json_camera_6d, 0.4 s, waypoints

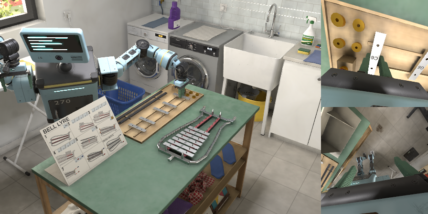R -705 -98 1637, 0 86 51, -96 14 -25, 110. L 146 -83 2303, 1 86 52, -59 42 -69, 25. Base. Camera 1145, 0 -86 -51
{"right": {"position": [-0.705, -0.098, 1.637], "rotation": [0.286, 0.494, -0.821, -0.958, 0.145, -0.247], "gripper": 0.110}, "left": {"position": [0.146, -0.083, 2.303], "rotation": [0.805, 0.302, -0.511, -0.594, 0.417, -0.688], "gripper": 0.025}, "base": [0.000, 0.000, 0.000]}

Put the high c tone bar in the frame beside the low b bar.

{"right": {"position": [-0.705, -0.098, 1.637], "rotation": [0.286, 0.494, -0.821, -0.958, 0.145, -0.247], "gripper": 0.110}, "left": {"position": [0.146, -0.088, 2.300], "rotation": [0.805, 0.302, -0.510, -0.593, 0.419, -0.688], "gripper": 0.000}, "base": [0.000, 0.000, 0.000]}
